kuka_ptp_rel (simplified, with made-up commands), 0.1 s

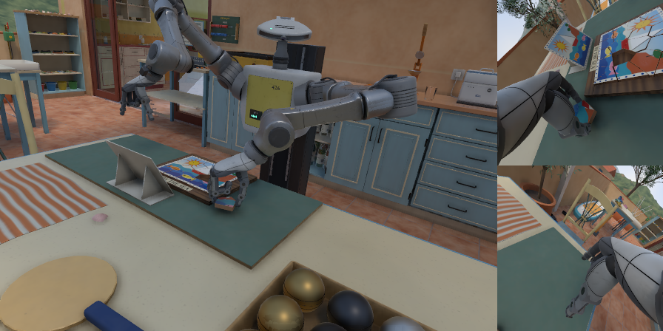R joints 132 52 -126 119 103 -84 150, 591 -239 166, 0 0 -100, 21 -98 0, 72, tips 9 -10 133, 16 111 135, 7 47 80, -11 44 71. L joints 85 72 -88 108 102 -37 -8, 664 234 42, 1 -2 -100, -55 83 -2, 30, tips 13 -17 134, 16 -80 135, 7 -47 77, -11 -43 69. Torso joints 517. Base. Camera 1250 690 444, -77 -52 -37, -58 81 8

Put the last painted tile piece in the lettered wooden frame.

R: GRIP(72.4)
L: PTP_REL {A1 0.53, A2 0.04, A3 0.47, A4 0.80, A5 0.33, A6 -0.60, A7 -0.07}
L: GRIP(14.9)
L: SET_thumb({thumb_x 0.0, thumb_y -1.1, thumb_z -0.9})
L: SET_middle({middle_x 0.0, middle_y -0.1, middle_z -2.3})
L: SET_ring({ring_x 0.0, ring_y 0.0, ring_z -1.2})
